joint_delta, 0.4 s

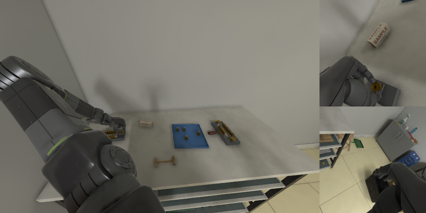R joints 18 78 29 128 -94 103 -147, 318 -387 312, 1 0 -100, 100 0 1, 96, tips 15 -12 123, 21 106 124, 4 106 125, -13 107 122, -28 104 102. L joints 38 127 -101 104 -141 -13 -115, 120 655 45, 0 0 -100, -93 -38 0, 8, tips 16 -31 124, 15 -62 125, 6 -45 63, -10 -43 56, -22 -42 51. Torso joints 315. Base. Head 56 32. Camera 52 75 577, 47 70 -54, 82 -57 -2

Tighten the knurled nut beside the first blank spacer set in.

R501502500499502499500500 L459490510472490431478492t500468486i506532484m500500500r500500500l500500500 T499
